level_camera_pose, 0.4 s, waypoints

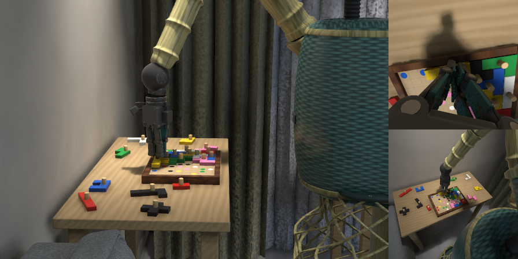R -116 442 1653, 0 100 0, 49 0 87, 5. Camera 502, 0 22 98, 100 0 0
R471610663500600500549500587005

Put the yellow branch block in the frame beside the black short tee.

R471613663500600500549500587000
